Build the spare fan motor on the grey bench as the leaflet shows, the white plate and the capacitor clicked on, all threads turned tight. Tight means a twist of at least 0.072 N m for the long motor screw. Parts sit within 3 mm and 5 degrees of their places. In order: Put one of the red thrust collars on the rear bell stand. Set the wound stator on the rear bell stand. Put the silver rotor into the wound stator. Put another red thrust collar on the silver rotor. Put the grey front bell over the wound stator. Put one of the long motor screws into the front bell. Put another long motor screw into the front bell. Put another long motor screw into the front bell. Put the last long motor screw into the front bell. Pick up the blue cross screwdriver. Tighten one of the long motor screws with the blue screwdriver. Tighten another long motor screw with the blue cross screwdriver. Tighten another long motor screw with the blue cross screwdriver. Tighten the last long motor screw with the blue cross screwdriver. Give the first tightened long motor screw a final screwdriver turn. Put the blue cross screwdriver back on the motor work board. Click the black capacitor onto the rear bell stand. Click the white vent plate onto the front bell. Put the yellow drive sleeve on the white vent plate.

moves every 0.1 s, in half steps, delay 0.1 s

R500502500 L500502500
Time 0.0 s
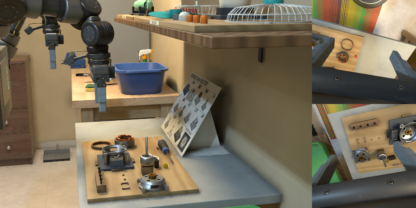C513 R457575561500600500477500597110e401497533 L398558662500600500476500597110e368479722

hold
R497500496
R497500492502500500500
R496498487504498497500
R495496481
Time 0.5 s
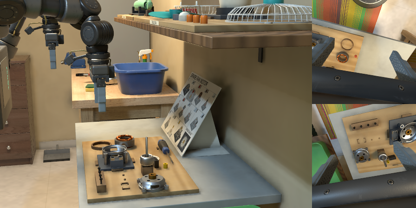C513 R457575560500600501477499597110e400498532 L398558662500600500476500597110e368479722

R491494475503496495500
R489492472505496495500e466498478
R486492468507494495500e461498473
R483494464509494494500e458502467 L498502500
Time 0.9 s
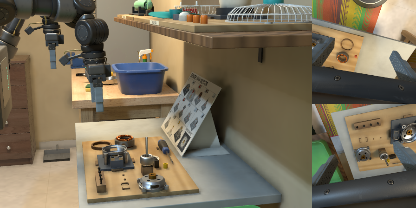C513 R455573555503600504474497596110e396498527 L398558662500600500476500597110e368479722

R481496461511492494500e454508461
R478498459511490494500e452516458
R476500460513490492500e450520458
R477504461513488492500e447526455
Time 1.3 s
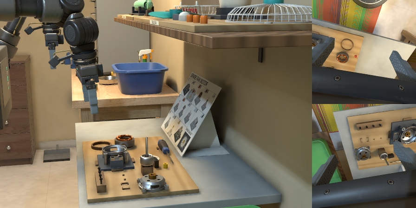C513 R451572548507599512468491594110e388501519 L398558662500600500476500597110e368479722

R475510464514486489500e449530454
R474514468516482489500e449538452
R475518474518480489500e451546452
R476524480520476486500e455554453
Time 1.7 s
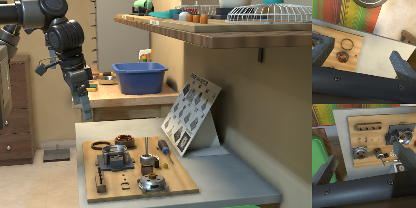C513 R446573541512596524457484589110e377508509 L398558662500600500476500597110e368479722

R479528487520474486500
R482532499520472484500
R486534511521468482500
R490536522521464480500
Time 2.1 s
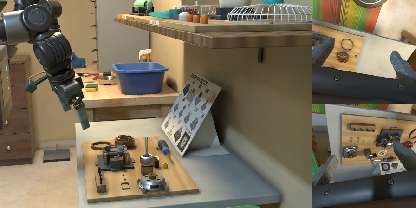C513 R442579539516590540440477577110e370521499 L398558662500600500476500597110e368479722

R493536532522460478500
R498534545522458476500e504580477
R504528556522456474500e519584482
R506524568519452470500e528578489
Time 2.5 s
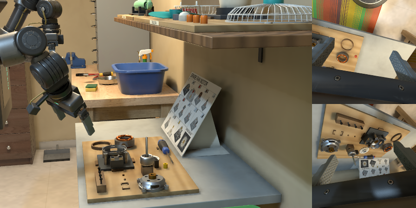C513 R442585546517580557418479553110e368538493 L398558662500600500476500597110e368479722

R507520576519448468500e540574495
R507514586516446465500e551570501
R509506594516444463500e563564509
R507502598513442461500e572554518
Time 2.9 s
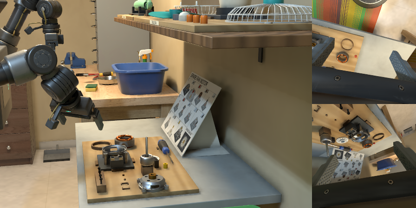C513 R443588561510569571402495519110e375553492 L398558662500600500476500597110e368479722

R504502603511440461500e577544523
R500500604509438460500e583528532
R494498605505438459500e586512537
R488500604502436457500e587500543
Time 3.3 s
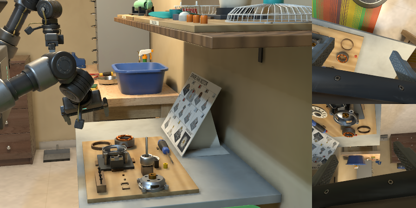C513 R444588581497563578405521479110e390562496 L398558662500600500476500597110e368479722

R485500598500434455500e588486547
R481500587496434456500e583468552
R480500579494436456500e577456553
R478500569492438457500e567444555
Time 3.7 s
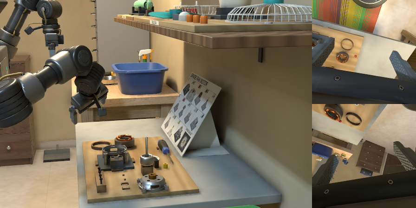C513 R441587600482567572434546441110e407560505 L398558662500600500476500597110e368479722

R478500559491440459500e559436557
R478500547487442460500e548424554
R480500536485444462500e540420556
R484502525483446462500e530416556
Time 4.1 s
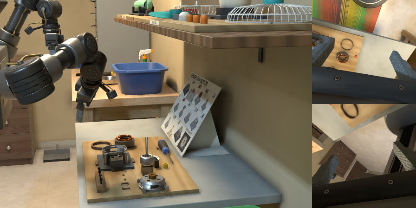C513 R437587611475578558478553418110e419548516 L398558662500600500476500597110e368479722

R489502516483448464500e520414553
R491500506482452467500e509412551
R495498497481456471500e501410549
R498496490479460473500e492412546
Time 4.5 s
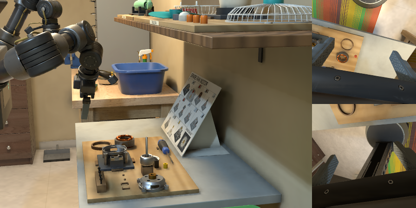C513 R434587613478589539520544412110e423532527 L398558662500600500476500597110e368479722

R501494486479462475500e485416543
R503492481480466477500e479420540
R504492479480470479500e476424537
R506490477480474481500e473432533
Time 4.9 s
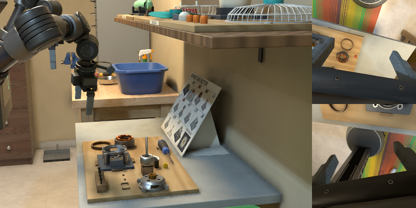C513 R435585610486596522547526416110e421517535 L398558662500600500476500597110e368479722

R506490475483476483500e471438530
R506488475483480487500e470444526
R506488477486484488500e472450523
R506490479486486490500e473458521
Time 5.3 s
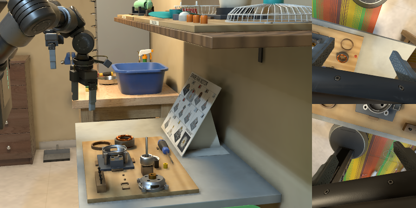C513 R436583605494599509562511422110e416505540 L398558662500600500476500597110e368479722

R505492483488488492500e475464517
R503492485491490494500e478470514
R502494489493494495500e483478509
R503496491495496497500e487484506
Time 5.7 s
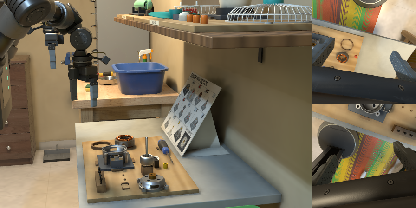C513 R437581602499600502568502427110e412499544 L398558662500600500476500597110e368479722

hold
hold
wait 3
R498504500
hold
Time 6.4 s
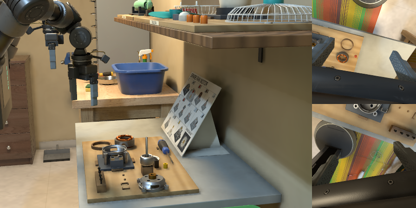C513 R437580601500600500569500428110e411498545 L398558662500600500476500597110e368479722

hold
hold
B501500496
B502500484
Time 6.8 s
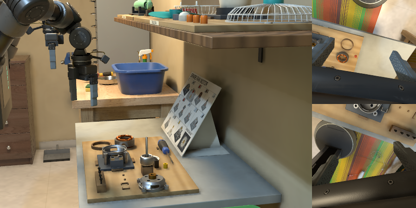C513 R437580601500600500569500428110e411498545 L398558662500600500477500597110e368479722

B504500468
B506500452
B508500441
R499504496 L501502496 B509499434
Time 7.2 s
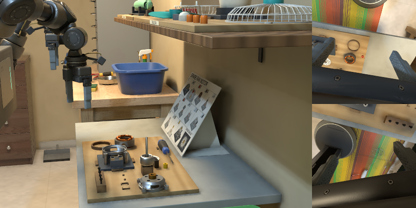C513 R434580589500600500561500421110e404498538 L402558655500600500487500599110e376479718

B509499431
B509499433
B508500442
B506500454
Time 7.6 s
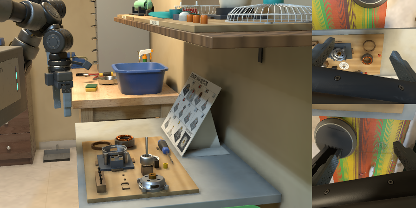C513 R425581568500600500544500410110e385498523 L406558638500600500507500600110e394479706

B504500467
B502500485
R501502504 L499502504
hold
